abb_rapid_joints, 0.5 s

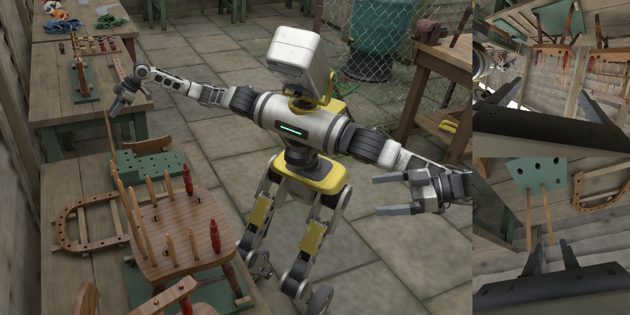R joints 133 125 -96 90 70 -78 -8, 237 -730 329, 55 -34 -76, 52 85 0, 34. L joints 130 122 -94 122 148 -84 -48, 254 328 474, 38 -86 -34, 91 41 0, 110. Torso joints 313. Base. Camera 1049 451 1089, -67 -47 -58, -59 81 3
T_ROB_R: MoveAbsJ [132.6,124.8,-96.1,89.5,69.7,-78.3,-8.5], vmax, fine, tool0;
T_ROB_R: g_MoveTo 33.8;
T_ROB_L: MoveAbsJ [129.5,122.2,-93.7,121.8,147.7,-84.2,-48.0], vmax, fine, tool0;
T_ROB_L: g_MoveTo 110.0;
Set_torso [312.9];
Set_base [0.0,0.0,0.0];

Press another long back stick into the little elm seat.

T_ROB_R: MoveAbsJ [133.9,122.3,-104.5,83.8,70.0,-70.5,-8.9], vmax, fine, tool0;
